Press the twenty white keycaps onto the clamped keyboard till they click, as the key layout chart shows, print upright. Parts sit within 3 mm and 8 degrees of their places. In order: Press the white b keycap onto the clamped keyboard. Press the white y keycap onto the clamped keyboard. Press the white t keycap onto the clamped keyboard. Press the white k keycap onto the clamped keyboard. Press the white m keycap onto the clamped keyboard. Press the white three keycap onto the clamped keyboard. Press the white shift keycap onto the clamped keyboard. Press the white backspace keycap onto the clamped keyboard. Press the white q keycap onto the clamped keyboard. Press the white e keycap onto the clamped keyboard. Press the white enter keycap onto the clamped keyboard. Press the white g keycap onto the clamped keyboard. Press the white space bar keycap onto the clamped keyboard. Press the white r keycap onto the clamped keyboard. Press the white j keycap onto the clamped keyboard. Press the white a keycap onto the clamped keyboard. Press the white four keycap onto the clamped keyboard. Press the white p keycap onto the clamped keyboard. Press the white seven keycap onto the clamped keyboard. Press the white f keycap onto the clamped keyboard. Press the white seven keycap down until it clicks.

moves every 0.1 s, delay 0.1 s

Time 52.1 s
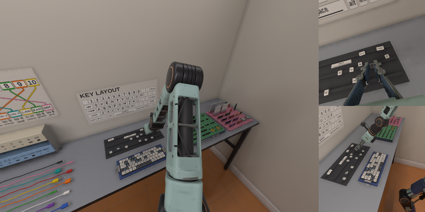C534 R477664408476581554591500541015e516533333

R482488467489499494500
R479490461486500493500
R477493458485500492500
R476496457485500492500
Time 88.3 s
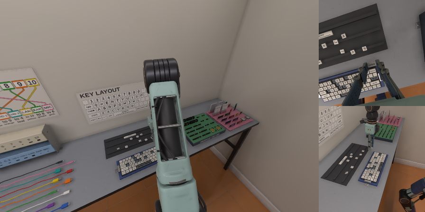C534 R494661387500600501591500541029e499529328

R512507462
R510507469499499500500
R506505480
R502503492
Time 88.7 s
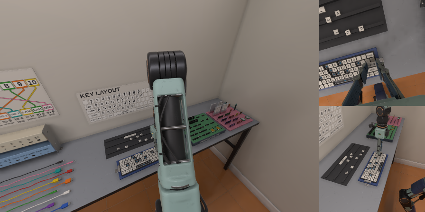C534 R498664372500600501590500543029e502523321

hold
hold
hold
R501504500
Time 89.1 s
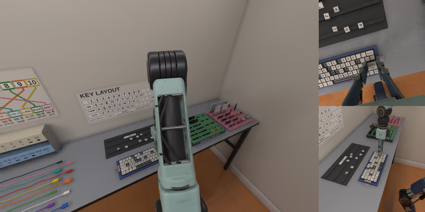C534 R499664371500600500590500543029e502523321

R501509500
R500508500
R500503500500500500510
R500500499500500500505
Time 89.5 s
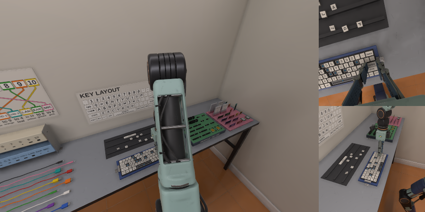C534 R499667371500600500590500543029e502524323

hold
R500500500
hold
R500497501
R500494500500500500481
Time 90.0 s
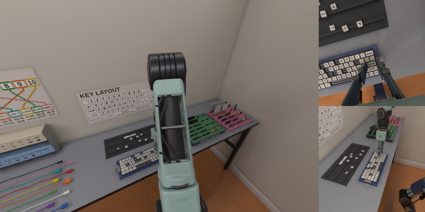C534 R499667371500600500590500543035e502524323

R500495500
hold
hold
R500502500
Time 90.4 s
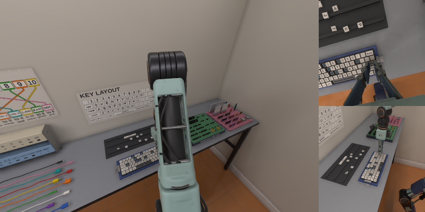C534 R499665371500600500590500543016e502523322

R500508499
R500514499
R500511499
hold
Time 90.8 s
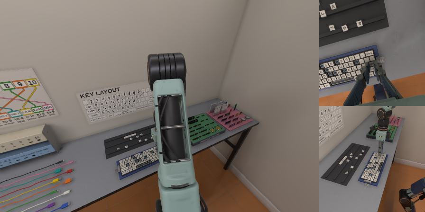C534 R499667371500600500590500543016e502524324

hold
R500500500
R498492501500499500509
R490486510
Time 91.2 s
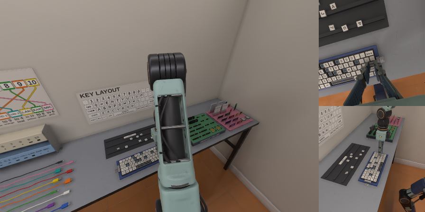C534 R499667371500600500590500543016e502524323

R480484520500498500500
R470488528500497499500
R465491534500497500500
R463497535500496500500
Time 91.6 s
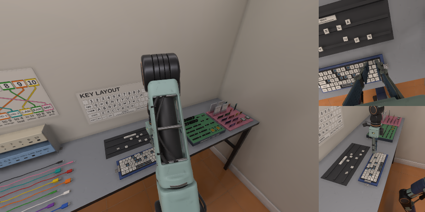C534 R489661381500600500589500546025e498525323

R465502535500496500500
R469506529
R478507521501498501500
R488504511
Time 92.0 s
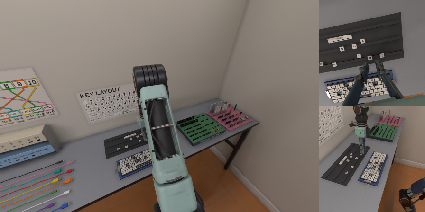C534 R475662394501600499587500550025e491533330

R497501504
hold
hold
hold
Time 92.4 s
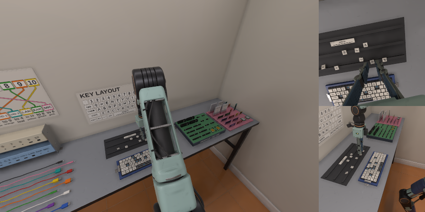C534 R473662396500600500586500551025e490536332

R501508500
R502515500
R502515500
R501511500
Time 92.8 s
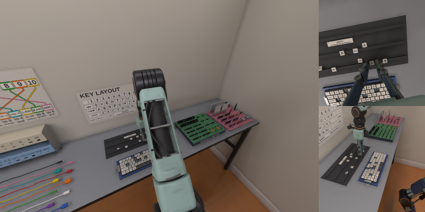C534 R473666396500600500586500551025e490537333

R500506500
hold
R500501500500500500490
R500501500500500499486
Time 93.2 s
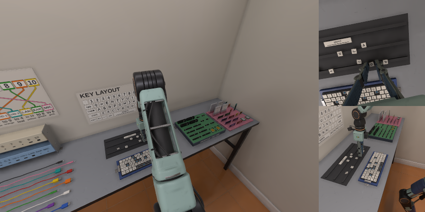C534 R473669396500600500586500551025e489539335

hold
R500500500500500500500
hold
R500500500500500500494
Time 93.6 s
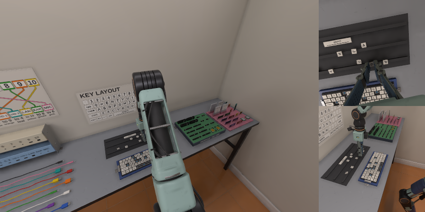C534 R473669396500600500586500551015e489539335

hold
hold
hold
R500492500
R500484499500499500500
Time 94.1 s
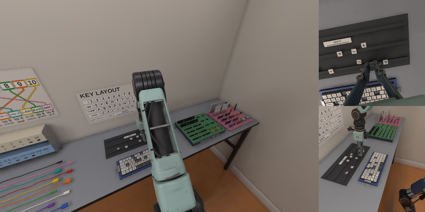C534 R473669396500600500586500551015e489539335

R499484492500492500500
R497490484500483500500
R496492477500475500500
R495493473499471500500
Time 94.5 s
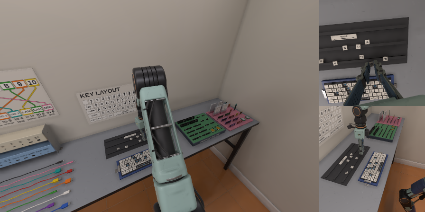C534 R473663393500600500579499562015e491534331

R495495471499470500500
R496497471499469500500
R496498470499469500500
R495499470499469500500
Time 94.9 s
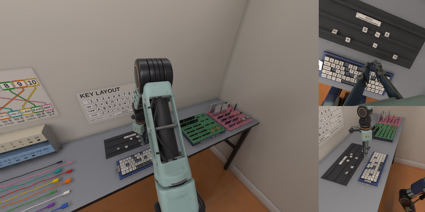C534 R471661380501600501543499590015e494527325

R495502471499469501500
R496504471499469501500
R496505471500469500500
R496506472500470500500
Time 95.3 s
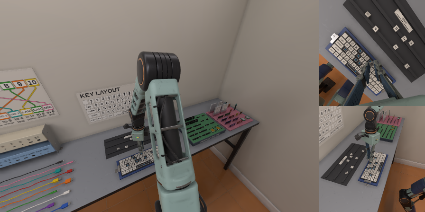C534 R469661367500600500496500600015e497523320

R496507476499475500500
R497507482499482500500
R498504491499490500500
hold
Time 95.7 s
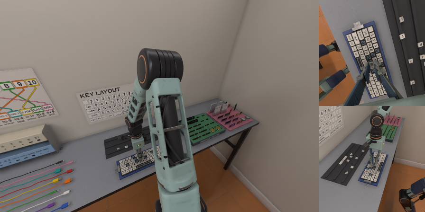C534 R467664357500600500460500592015e498522319

hold
hold
R501505500
R502509500
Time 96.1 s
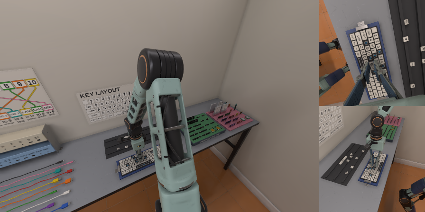C534 R467664356500600500457500590015e498522319

R502507500
R501503500501500500510
R500501500501500500505
hold
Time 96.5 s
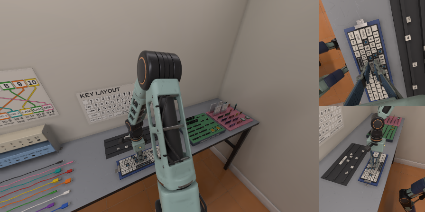C534 R468667356500600500457500590017e497523321

hold
hold
R499497500
R499494500500500500488
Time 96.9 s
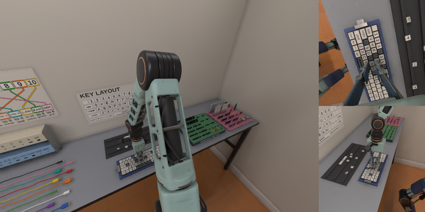C534 R468667356500600500457500590020e497523321

hold
hold
hold
R500501500
R501508500
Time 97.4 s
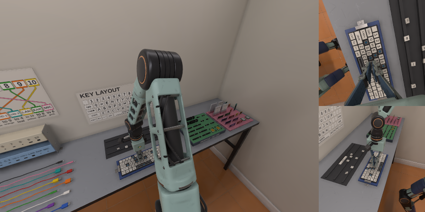C534 R468666356500600500457500590007e498522319

R501515500
R500511499
hold
hold
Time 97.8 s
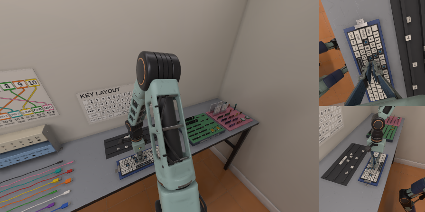C534 R467668357500600501457499590007e496523322

R500500500
R499492501499502500540
R494487510500509500540
R489488520501518500540
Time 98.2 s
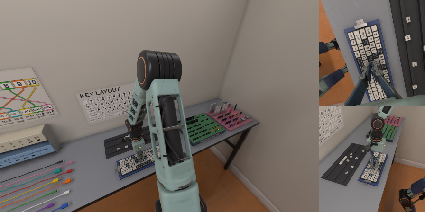C534 R468666356500600500458500591009e498522320

R485492529500526500540
R483493534500531500540
R481495536500532500540
R481496537501533500540
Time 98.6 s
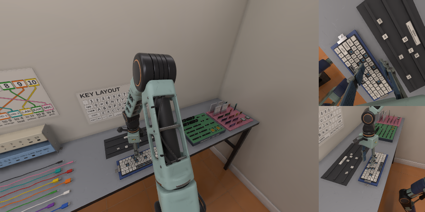C534 R461662368500600500494500600061e493525322

R481498537501533500500
R481500537501533500500
R481503536501532500500
R481504537501533500500
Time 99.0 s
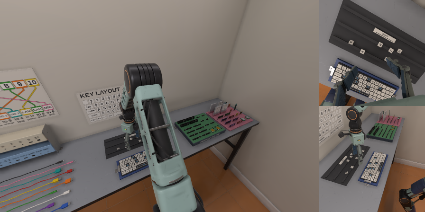C534 R454660382500600500537500593100e485533328

R481506537501533500500
R481508535501532500500
R484509530501527500500
R489508522501519500500
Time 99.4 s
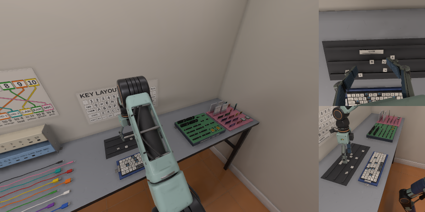C534 R444663400500600499581500558100e476546334

R494504512501511500500
hold
hold
hold
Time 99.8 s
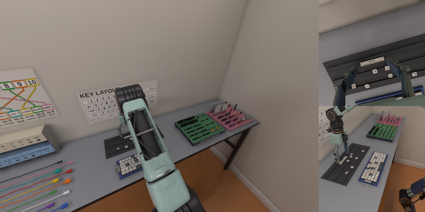C534 R441665406500600499591500542100e473552337

R502508500
R502515501
R502516501
R501511500
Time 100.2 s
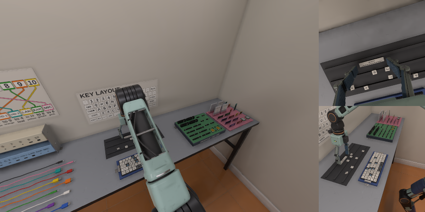C534 R442668406500600500591500542100e473554338

R500506499
hold
R499501500
R500500500500500500486
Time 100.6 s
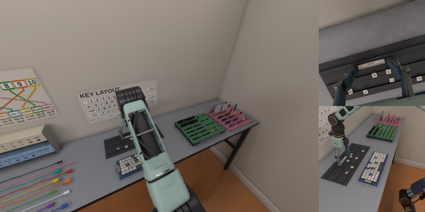C534 R442671406500600500591500542100e473555338

R500500500
hold
hold
R501498500
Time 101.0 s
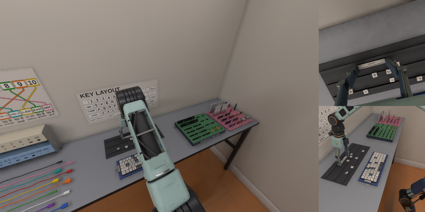C534 R442671406500600500591500542091e472555339

R500487500500500500494
R501475499
R506478488
R513487477
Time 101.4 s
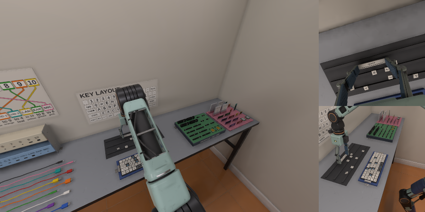C534 R442666406500600500591500542091e473552337

R519492467
R523493460
R524494458
R524496458
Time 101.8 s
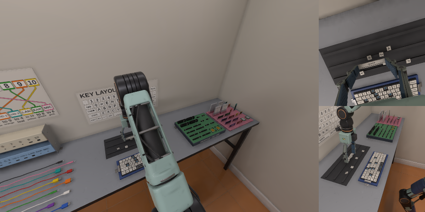C534 R450661392500600501591500542091e478537329

R524499457
R524500457499499499500
R524502458
R523505459
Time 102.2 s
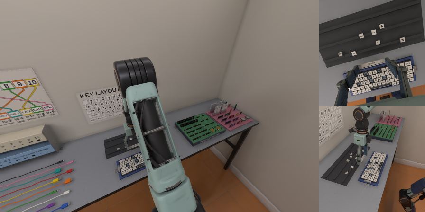C534 R461661373500600501590500543091e483526319

R524507457
R523508459
R519508466
R515507474
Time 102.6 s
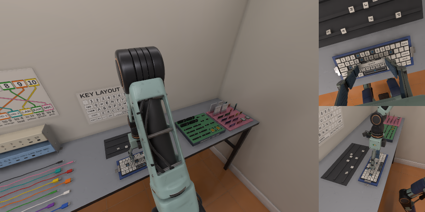C534 R471663355500600501590500543091e488519312

R508504487
hold
hold
hold
